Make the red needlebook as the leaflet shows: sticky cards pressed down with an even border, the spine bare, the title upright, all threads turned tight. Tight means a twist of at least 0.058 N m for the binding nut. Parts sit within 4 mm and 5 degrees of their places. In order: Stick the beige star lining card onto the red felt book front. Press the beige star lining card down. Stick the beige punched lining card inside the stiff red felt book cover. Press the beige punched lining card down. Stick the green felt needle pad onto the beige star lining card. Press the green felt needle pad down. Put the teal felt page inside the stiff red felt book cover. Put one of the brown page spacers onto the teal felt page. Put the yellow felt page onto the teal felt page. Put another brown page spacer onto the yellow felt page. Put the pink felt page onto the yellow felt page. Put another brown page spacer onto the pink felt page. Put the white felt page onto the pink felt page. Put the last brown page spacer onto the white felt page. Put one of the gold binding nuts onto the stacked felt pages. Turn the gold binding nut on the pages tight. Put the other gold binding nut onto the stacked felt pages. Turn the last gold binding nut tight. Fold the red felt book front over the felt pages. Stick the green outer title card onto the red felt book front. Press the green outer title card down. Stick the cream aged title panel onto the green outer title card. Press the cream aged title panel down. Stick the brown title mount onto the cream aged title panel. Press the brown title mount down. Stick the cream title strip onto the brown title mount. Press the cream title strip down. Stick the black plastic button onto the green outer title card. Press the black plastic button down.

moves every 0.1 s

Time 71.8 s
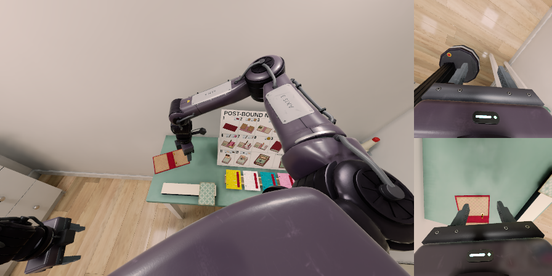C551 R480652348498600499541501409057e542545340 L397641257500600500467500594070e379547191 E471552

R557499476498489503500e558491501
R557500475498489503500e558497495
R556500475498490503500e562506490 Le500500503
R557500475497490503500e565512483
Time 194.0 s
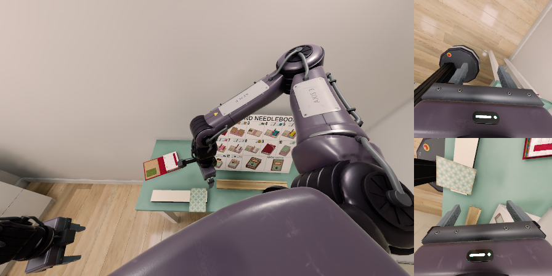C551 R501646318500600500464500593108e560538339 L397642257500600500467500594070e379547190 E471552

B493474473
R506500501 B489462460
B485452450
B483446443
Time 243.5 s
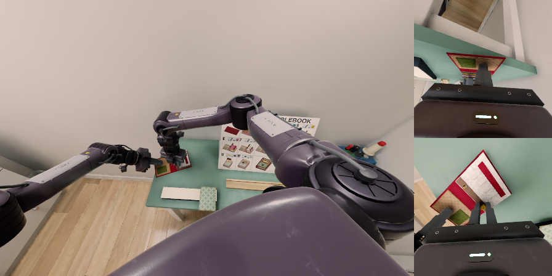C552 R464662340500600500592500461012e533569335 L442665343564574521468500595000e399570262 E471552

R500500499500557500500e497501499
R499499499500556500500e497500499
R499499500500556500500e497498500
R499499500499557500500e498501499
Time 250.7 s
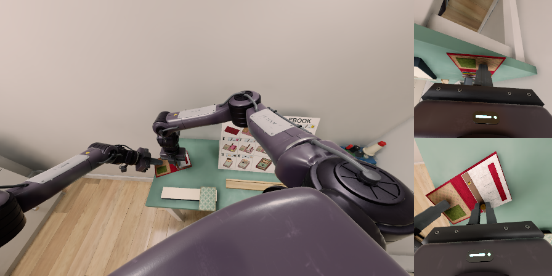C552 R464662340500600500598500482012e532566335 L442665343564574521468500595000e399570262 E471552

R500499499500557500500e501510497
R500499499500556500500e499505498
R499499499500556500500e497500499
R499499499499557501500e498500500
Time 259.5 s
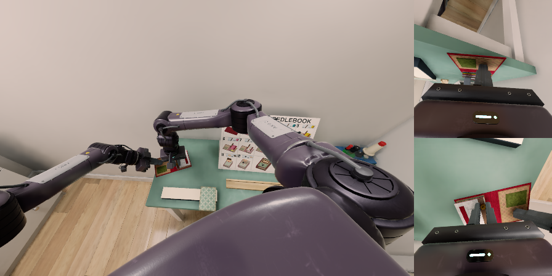C552 R464662339500600500401500483012e534572334 L442665344564574522468500595000e399570262 E471552

R501499500
R501499500501501500500
hold
hold
R501499500500500500510
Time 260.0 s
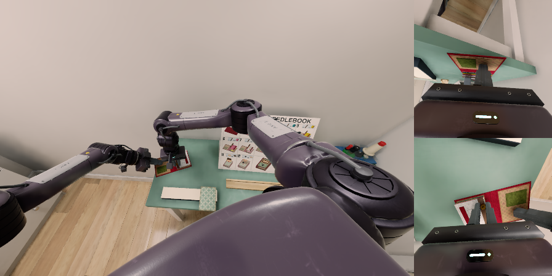C552 R464662340500600500401500484012e534572334 L442665344564574522468500595000e399570262 E471552

hold
hold
hold
hold
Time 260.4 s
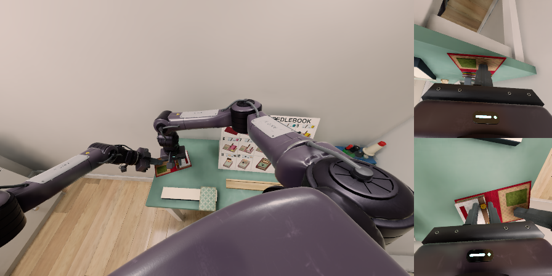C552 R464662340500600500401500484022e534572334 L442665344564574522468500595000e399570262 E471552

hold
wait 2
R500496499500477500500
R500492499500454500500e494479505
R501490499500446500500e493473506
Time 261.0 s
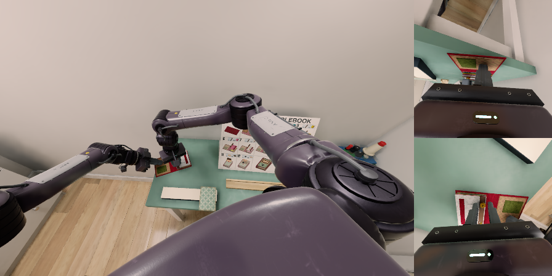C552 R464660340500600500418500442022e533568335 L442665344564574522468500595000e399570262 E471552

R502488499500449500500e496479504
R504483498500470500500e502483504
R510479498500493500504e509483505
R528485495500507500500e524484507
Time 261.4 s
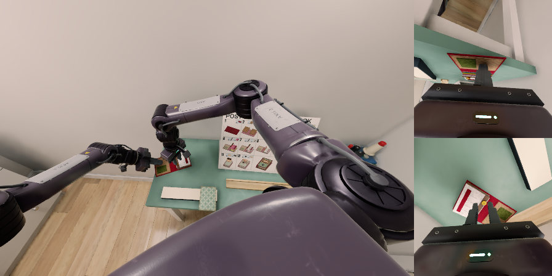C552 R467652339500600500443500418022e535559337 L442665344564574522468500595000e399570262 E471552

R546494491500515500500e541488507
R557500488500518500500e551496504
R559500488500519500500e554501499
R559500488499519500500e555502494
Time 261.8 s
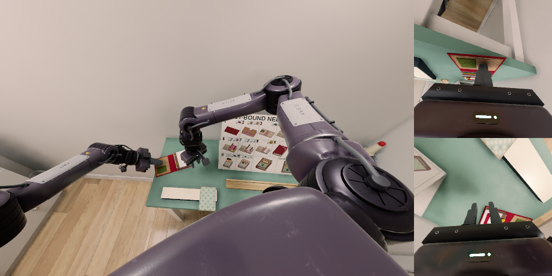C552 R492652334499600500423500437026e557557339 L441665343564574522468500595000e398570262 E471552

R558500489499519500500e555498490
R558500488500519499500
R558499488500519499500
R559500488500519500500
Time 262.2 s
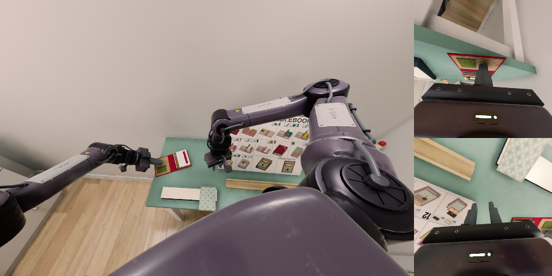C552 R514652329500600500409500459026e583555331 L441665344564574522468500595000e398570262 E471552

R559500488500519500500
R558500489500519500500
R558500489500519499500
R558500488500519499500
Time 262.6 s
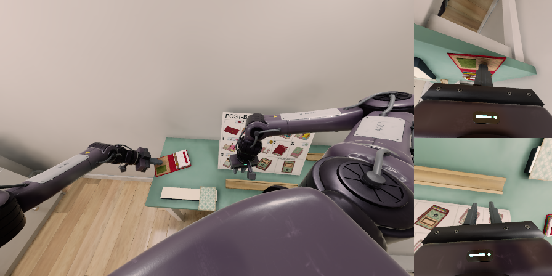C552 R543652324500600500400500491026e607552312 L441665344563574522468500595000e398570262 E471552

R558500488500519500500
R558499488500519500500
R558499488500519499500
R558500489500519499500
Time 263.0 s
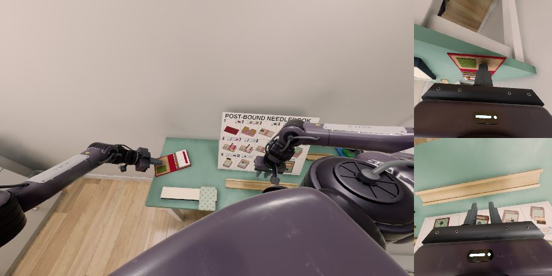C551 R569652318500600500402500521026e621546285 L441665344563574522468500595000e398570262 E471552

R558500488499519500500e510485446
R558499488500519500500e505490448
R558499488500519500500
R558500488500519500500
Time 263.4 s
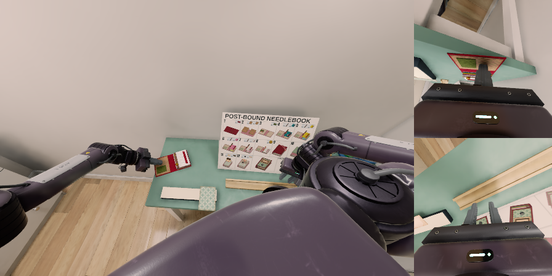C551 R595652313499600500413499549026e623540262 L441665344563574522468500595000e398570263 E471552

R558500488500519499500
R557499488500519499500
R558499489500519500500e497499482
R558499494500520500500e499504490
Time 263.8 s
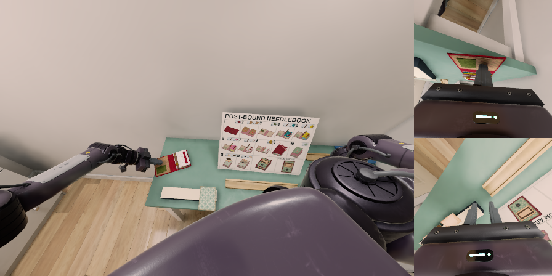C551 R622653309499600500431500572026e622537251 L441665344564574522468500595000e398570263 E471552

R556499503500522499500
R545500521500524499500
R532500538500524500500e506520532
R518500546500520500500e505522537
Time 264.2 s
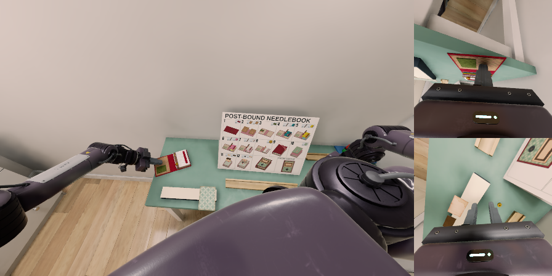C551 R640652320499600500461500592026e623541258 L441665344564574522468500595000e398570263 E471552

R507501543500516499500
R502504529500510499500
R500507514500505499500
R500504504
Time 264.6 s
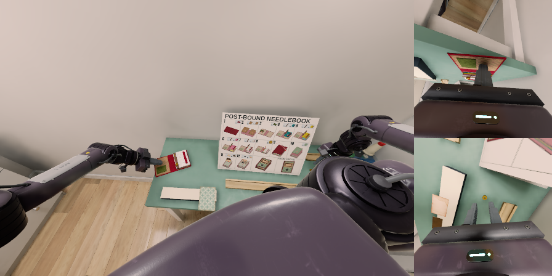C552 R641655331500600499474501596026e623547270 L441665344564574522468500595000e398570262 E471552

R500501500501500500500
hold
R499499499
hold
hold
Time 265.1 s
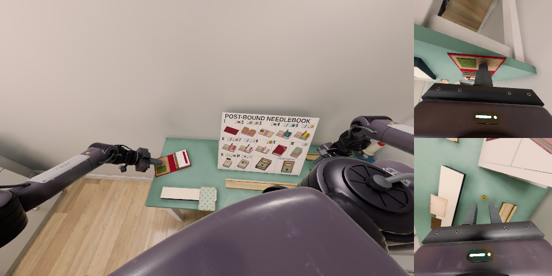C551 R641656331499600500473500596026e623547270 L441665344564574522468500595000e398570262 E471552

R499499499
R498499499
hold
hold
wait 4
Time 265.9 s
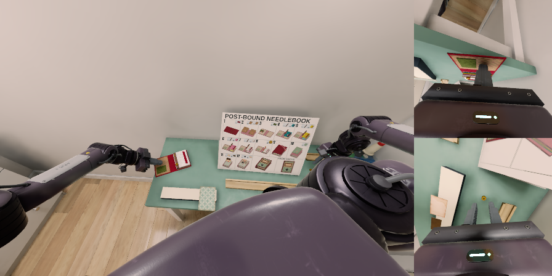C551 R640656331499600500473500596026e623547270 L441665344564574522468500595000e398570262 E471552

R498509499
R497520499
R498520500
R498516500
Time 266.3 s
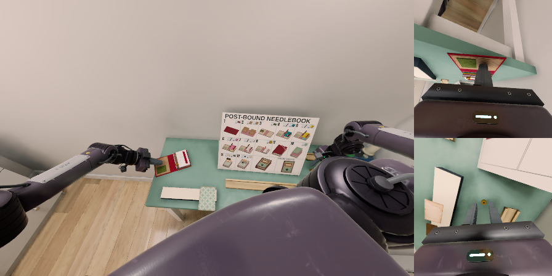C551 R640662331499600500473500596026e623549273 L441665344564574522468500595000e398570262 E471552

R499513500
R500509499
R499504499
hold
